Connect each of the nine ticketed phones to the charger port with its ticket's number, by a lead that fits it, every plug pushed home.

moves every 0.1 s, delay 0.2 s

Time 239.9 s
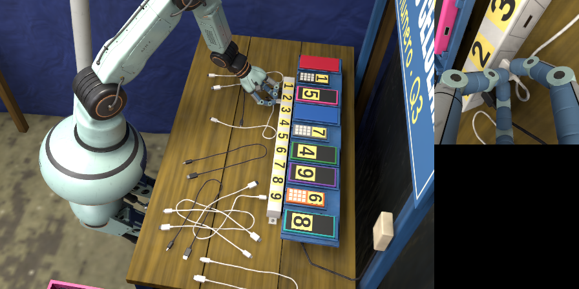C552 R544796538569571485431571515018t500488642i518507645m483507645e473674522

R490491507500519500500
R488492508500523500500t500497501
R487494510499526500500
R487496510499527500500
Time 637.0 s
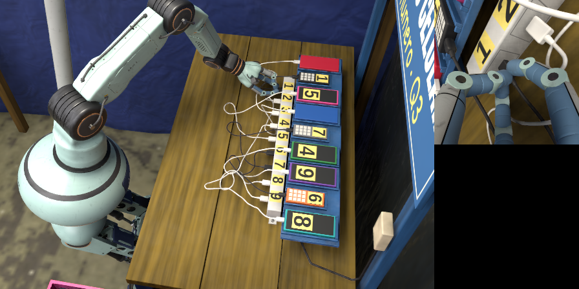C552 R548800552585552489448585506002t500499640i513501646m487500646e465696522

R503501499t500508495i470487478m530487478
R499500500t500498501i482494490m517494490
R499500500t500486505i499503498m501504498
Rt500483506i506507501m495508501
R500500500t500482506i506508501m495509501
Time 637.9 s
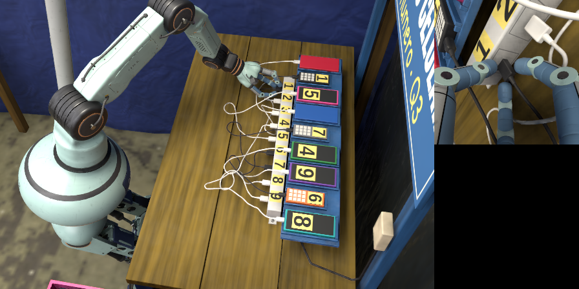C552 R548800552585552489449586506026t500479647i519510647m481510647e465695522

R499499500
R498497500
R496494500
R495491499
R495490496
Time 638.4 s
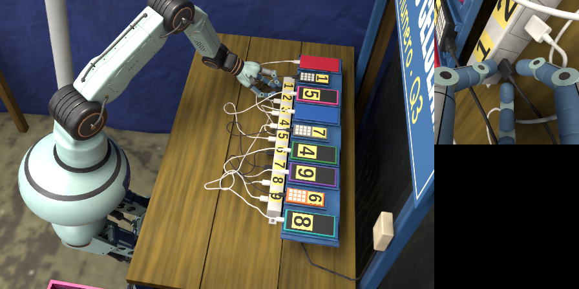C552 R547799552585552489449586506025t500479646i518511647m482511646e464694522

R494490492
R493489491
R490487492
R488485494
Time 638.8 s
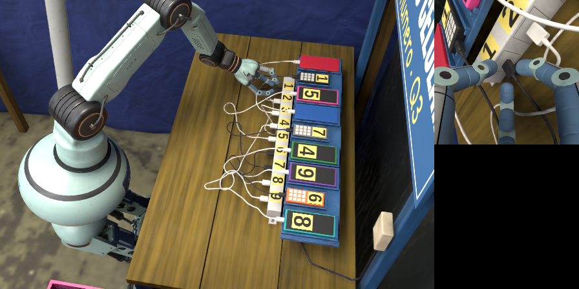C552 R544794550585552489449586506025t500479646i518511647m482511646e462689520

R487482496
R486479498
R483475499
R481471501t500498500i502501500m498501500
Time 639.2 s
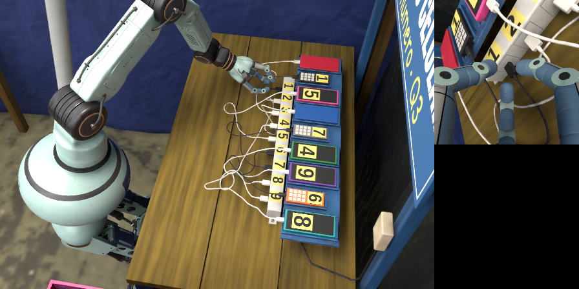C552 R538787548585552489449586506025t500479646i518511647m482511646e458681517

R480467502
R479465502t500495500i504502500m496502500
R478464502
R478464503t500495500i505502500m495502500
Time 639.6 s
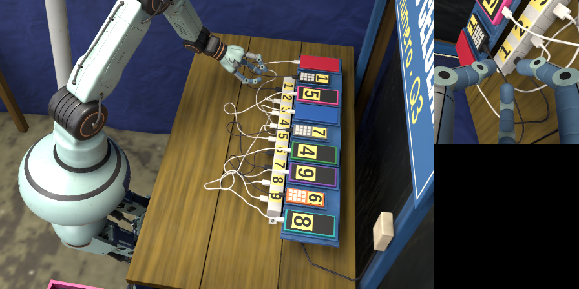C552 R529773548585552489449586506030t500477646i520512647m480512646e449670512

R480467502i504502500
R482470502t500495500i505503500m495503500
R486477502
R490484502t500495500i505503500m495503500
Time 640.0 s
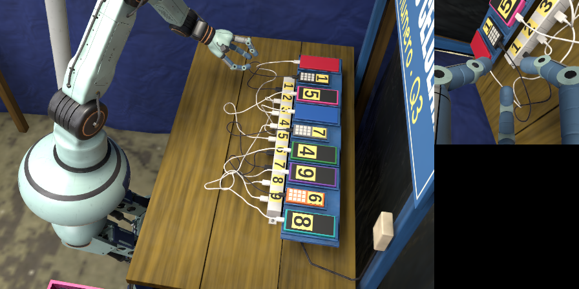C552 R521759549585552489449586506039t500472646i524514647m476514647e440660506

R495490501
R498494501
R499498500
hold
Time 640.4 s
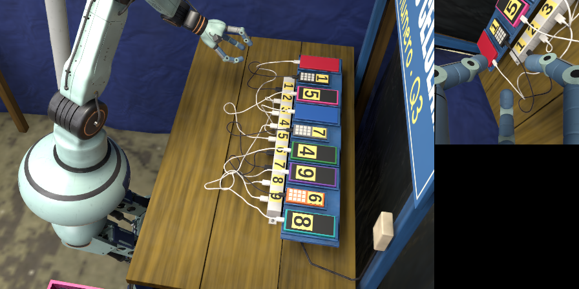C552 R517753550585552489449586506050t500467646i529517647m471517647e437658504

hold
hold
hold
hold
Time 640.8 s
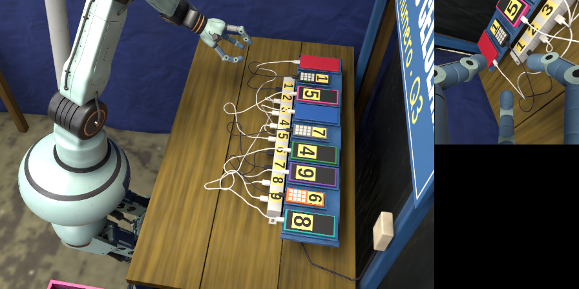C552 R517753550585552489449586506051t500466646i529517647m471517647e437658503

hold
hold
hold
hold
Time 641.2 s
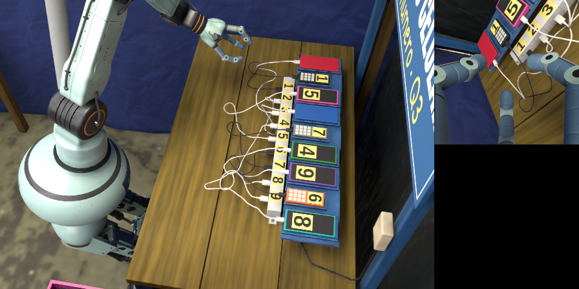C552 R517753550585552489449586506051t500466646i529517647m471517647e437658504

done
